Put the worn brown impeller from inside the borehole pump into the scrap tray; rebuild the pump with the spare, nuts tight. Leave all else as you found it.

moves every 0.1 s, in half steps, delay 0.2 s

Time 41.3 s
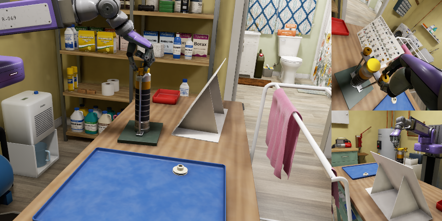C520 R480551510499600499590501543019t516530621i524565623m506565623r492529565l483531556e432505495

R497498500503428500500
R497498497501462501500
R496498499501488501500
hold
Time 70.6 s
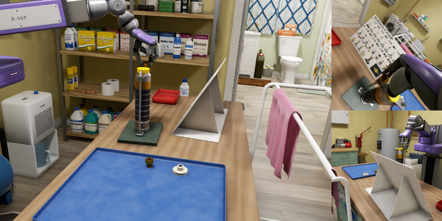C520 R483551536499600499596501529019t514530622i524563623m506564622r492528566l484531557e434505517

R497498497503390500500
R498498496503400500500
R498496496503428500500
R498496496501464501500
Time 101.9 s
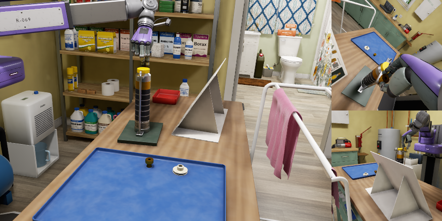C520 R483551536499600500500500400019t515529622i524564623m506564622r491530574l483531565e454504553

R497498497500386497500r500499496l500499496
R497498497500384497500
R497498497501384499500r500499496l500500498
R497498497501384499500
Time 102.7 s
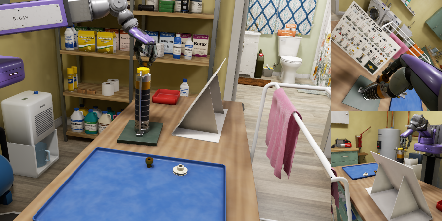C520 R483551536499600499600501500019t515530621i525564623m506564622r492528566l483531557e432504524

R497498497503384500500
R499498499503386500500
R500498497503394500500
R500498497504410501500
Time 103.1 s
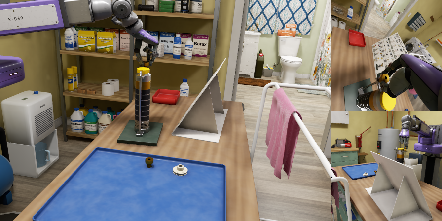C520 R483551536500600499570501572019t514530621i524564623m507565623r492528565l483531557e443504510

R497498497503444503500
R497498497501478501500
hold
hold
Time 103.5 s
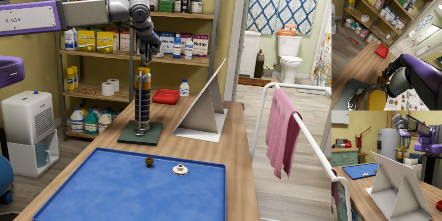C520 R483551536500600500525500597019t515530622i524563623m507564623r492528565l483531557e454504506

Rt502511497i499494499m499495498
R497498497500508500500t501504499i500498499m500498499r500500499l501500500
R497498497500538500500t500499500i500501500m500501500r500500501l500500501
R499500499500568500500r499500500l500500501
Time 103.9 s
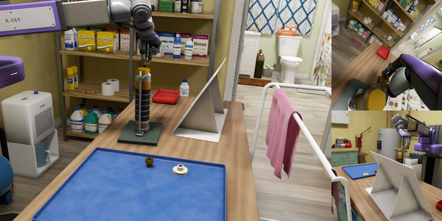C520 R483551536500600500526500596020t515529622i524564623m506565623r492528565l483531557e454504506

R497498497500592500500t500499500m500501500r500500499l500500501
R497498497500606500500t500499500i500501500m500501500r500500499l500500499
R497498497499616499500t501497500i500503500m500503500l500500499
R497498500499616499500t501495500i499507499m500505500r500500503l500500504
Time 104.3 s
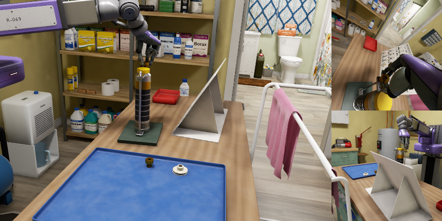C520 R483551536499600500568501573023t514528622i524565623m507567623r492528565l483531557e444505509

R497496500499614499500t501496500i499507499r500501506
R500496500497616497500t500498500i499504499l500500509
R500496500497616497500r499503506l500500507
R500496500497616497500i500499500r500501504l500500506
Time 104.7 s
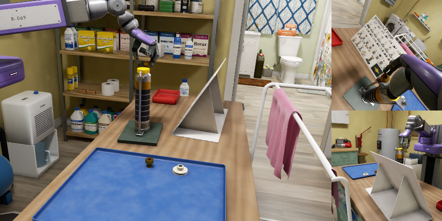C520 R483551536498600501600502501033t515524622i524572623m507571623r492529569l483531560e432505522

R499498499499614499500r500501503l500500505
R500498497497614500500r500501503
R500498500497616500500r499501503l500501502
R500498500499614501500l500501502
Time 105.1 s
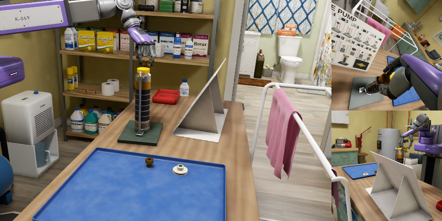C520 R483551535500600501562501421033t515523622i524572622m507572623r492531576l482531568e439504544

R499498499497604503500r500500501
R500498497497588503500l500501502
R500498500499554501500
R499498499
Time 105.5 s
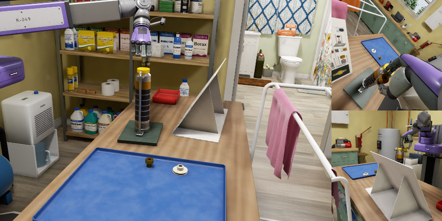C520 R483551536501600500495500400033t515523622i524572622m507572623r491531578l482531569e457504553

R497498497500504503500
hold
hold
Rt500503500m500496500
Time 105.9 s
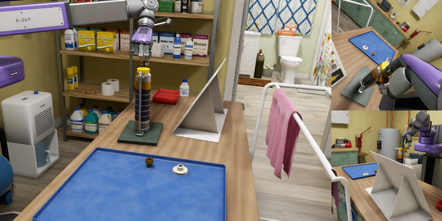C520 R483551536500600500485500401033t515523622i524572622m507572623r492531578l482532570e460504553

Rt500507500i500496500m500493500
Rt500510500i500493500m500495500
Rt500504500i500491500m500495500
Rt500501500i500495501m500499500
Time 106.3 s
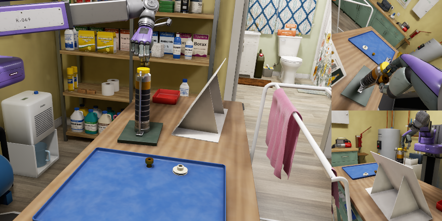C520 R483551536500600500485500401025t515527622i524568623m506566623r492531578l482532570e460504554

Rt501506498i500503500m500497499r500500499l501500500
R499498499t501513496i499501499m499495498r500499496l501499497
Rt502516494i499498498m499493497l502499496
R497498497500482500500t501515495r500499496
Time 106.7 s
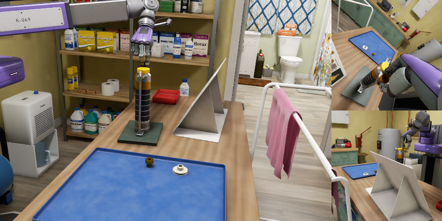C520 R483551536500600500485500401022t515529622i524567623m506565623r492531577l482532569e460504554

R497498497500450500500t501516495i500495499m500491497r500499496l502500496
R497498497501418499500r500499496l501500496
R498496496501398499500r500499496
R498496496501388499500i499495499m500491497r500499496l501499496
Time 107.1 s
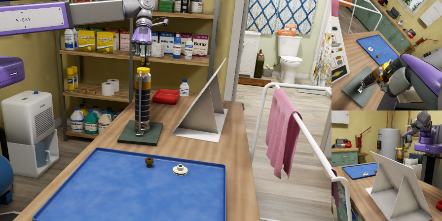C520 R483551536499600500507500400020t516530622i523566622m506564623r492530573l483531565e456504553

R500498497500384497500r500499496l501500496
R499498499500384497500
R499498499501384499500t500516495r500499496l500500498
R499498499503384497500
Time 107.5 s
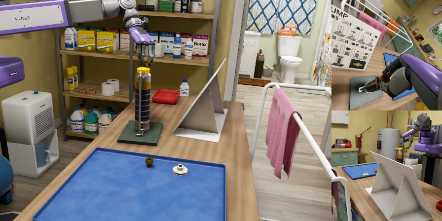C520 R483551536498600500582501442020t516530622i523566622m506564623r492529569l484531559e436504540

R499498499503382497500r500500496l500500498
R499498499503384497500
R500498497503384497500
R499498499504384498500
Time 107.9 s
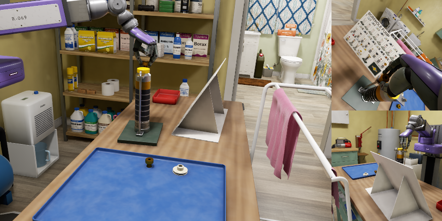C520 R483551536499600499600502510020t515531622i523566622m506565623r492528566l483530557e432504526

R499498499503384500500
R499498499503392500500t501515495m500490496r500501498
R499498499503402500500
R499496499503426500500
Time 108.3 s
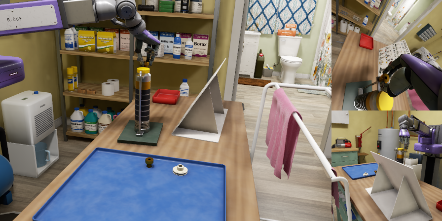C520 R483551536500600499555501584020t515530622i523565622m506564623r492529565l483531556e446504508

R499496499501464501500
R497498500501490501500
hold
hold
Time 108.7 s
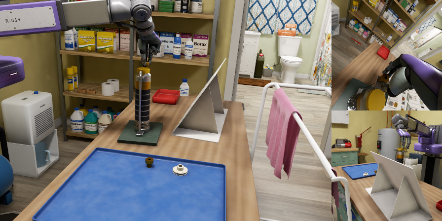C520 R483551536500600500524500597020t515530622i523565622m506564623r492529564l483531556e455504506

R499498499500504500500t500512497i500497500m500493498
R497498500500510500500t500504499i500499500m500498499r500500499
R497498500499538501500t500499500i500501500m500501500r500500501
R499500499499568501500r499500500
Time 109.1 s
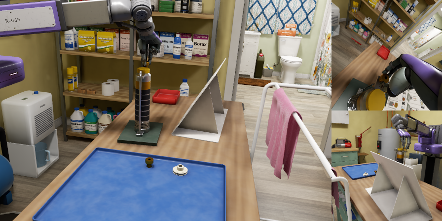C520 R483551536500600500526500596020t515529622i523565623m506564623r492529564l483531556e454504506

R497498497500594500500t501500500i500502500m500501500r500500499
R497498497499610499500t501500500m500501500r500500499
R496496499499616499500t501497500i500503500m500503500
R497496500500616497500t500496500i500503500m500504500
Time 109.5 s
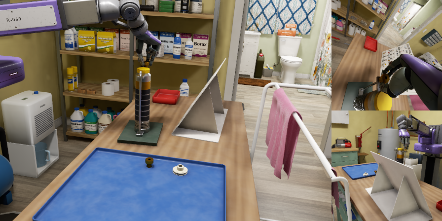C520 R483551536498600500576502565024t515528622i523567623m506566623r493529564l483531556e440505511

R499496499498616496500i500502500
R499498499497614497500t500497500m500503500r500500503l500500502
R500496500497616497500r500499505l500500505
R500496500497618497500t500499500i500501501r499501509l499501510
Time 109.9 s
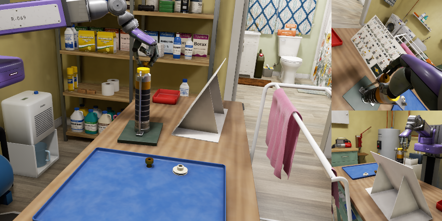C520 R483551536498600501600502491031t515524622i523570623m506570623r493529565l483530556e431505527

R501496499497616497500l500501507
R500496497497616500500i500501500r499501505
R500496497497616500500r500501503l500501502
R501496499497614500500r500501503l500501502
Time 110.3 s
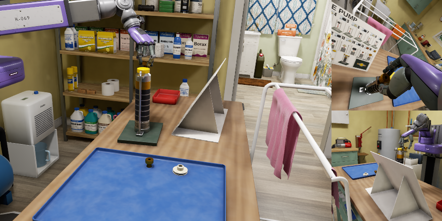C520 R483551536499600501562502422033t515523622i523571623m506571623r492530574l483531565e440504544

R500498497497606500500l500501502
R500498497497590500500r500501502l500501505
R499496499499556501500
Rl500500502
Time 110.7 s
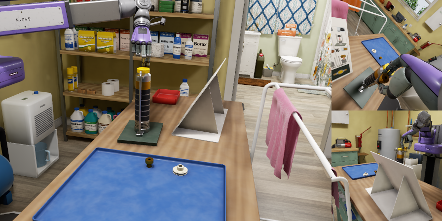C520 R483551536500600501495501400033t515523622i523571623m506571623r492531577l482532568e457504553

Rl500500501
Rl500500501
hold
Rt500505500i500497500m500496500
Rt500506500i500494500m500495500
Rt500506500i500491500m500495500
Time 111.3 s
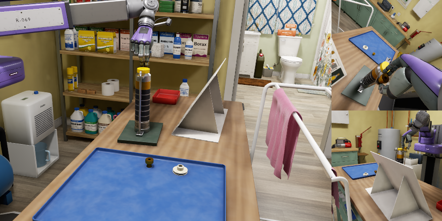C520 R483551536500600500485500401033t515523622i523571623m506571623r492531578l482532570e460504554

Rt500505500i500495500m500495500
Rt500500499i500499500m500495500
Rt501505498i500497499m500498499
Rt501511497i499494499m500497498r500499496l501500498
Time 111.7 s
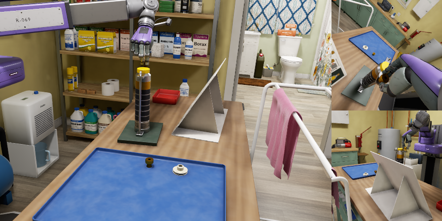C520 R483551536500600500485500401022t515528623i524565623m506565623r492531578l482532570e460504554

R499500499t501512497i499493499m500496498l501499496
R499500499500482500500r500499496l502499496
R498498496500450500500r500499496l502499496
R497498497500420500500t502512496i499493498m500495498r500499496l501499496
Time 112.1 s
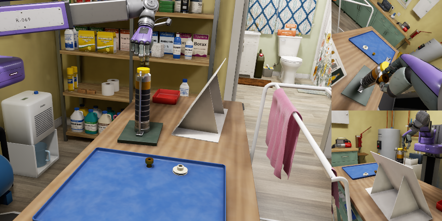C520 R483551536500600500485500401020t515529622i524565623m506565623r492531576l482532568e460504554

R497500497501400499500t502513496i499492498r500499496l501499496
R499498499501388499500t501515495i499491498m500494498r500499496l501499496
R499498499500384497500r500499496l501500497
R499498499500384497500t500515495r500499496l500500497
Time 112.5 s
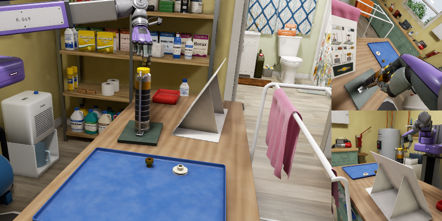C520 R483551536499600500543501410019t516530622i524565623m506564622r492529571l484530562e443504547

R497498497501386499500r500499496
R497498497503386497500i498491498r500499496l500501498
R499498499503386497500
R500498497504384498500
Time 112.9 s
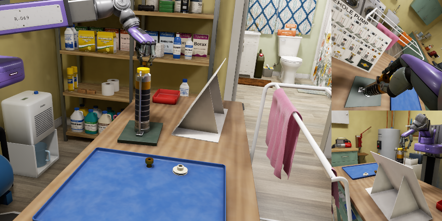C520 R483551536498600499595501470019t516530622i524565623m506564623r492528567l483530558e432504530

R500498497503384500500r499501498
R498498496503386500500
R498498496503386500500
R500498497503390500500r500501498
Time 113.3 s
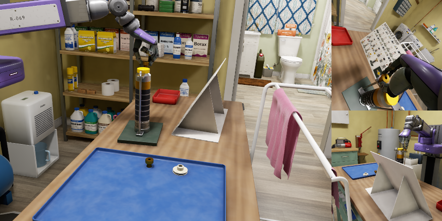C520 R483551536499600499592501539019t515530622i524565623m506564623r492528565l483531557e435504517

R499498499504400501500
R499498499504426501500
R499496499503462503500
R499494499501488501500
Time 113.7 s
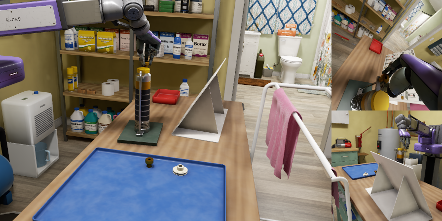C520 R483551536500600499534501594019t515530622i524564623m506564623r492529565l483531557e453504506

hold
R497494497
hold
hold
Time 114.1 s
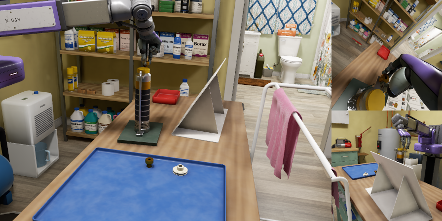C520 R483551536500600500524500597019t515530622i524564623m506564623r492529565l483531557e455504506

hold
R499496499500508500500
R499496499500514500500
R497494497500516500500
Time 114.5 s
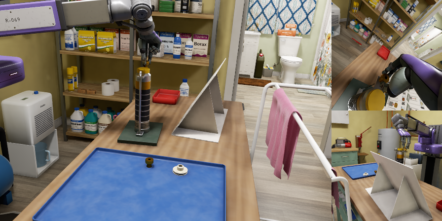C520 R483551536500600500524500597019t515530622i524564623m506564623r492529565l483531557e455504506

R498486496500518500500
R497460486500516500500
R498440470500516500500
R497454442500524500500
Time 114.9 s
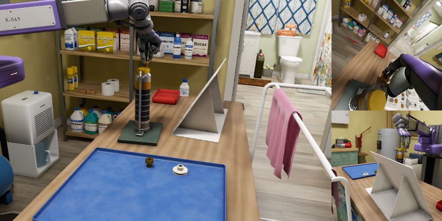C520 R483549535499600500536500593019t515530622i524564623m506565623r492529565l483531557e451501506

R498482415500532500500
R498502401500538500500
R498506398500540500500
R496506400499540499500
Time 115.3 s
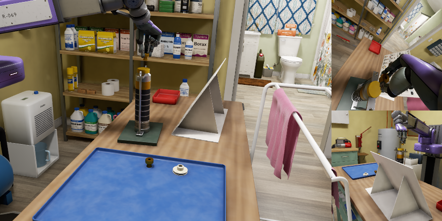C520 R483542523499600500552500585019t515530622i524564623m506565623r492529565l483531557e446497495

R498506401499540499500
R498510401499540499500
R499518405500540500500
R497530411499540501500t502513496i498490498m500493497
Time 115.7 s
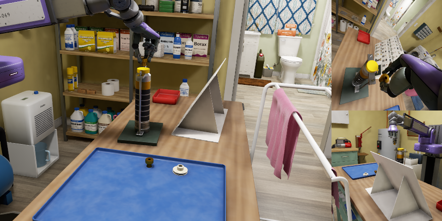C520 R483543502500600501574500567019t515530622i524564623m506565623r492529565l483531557e440499482

R498540415497542500500
R497552422497542500500
R498562429499540499500
R499570432499540499500
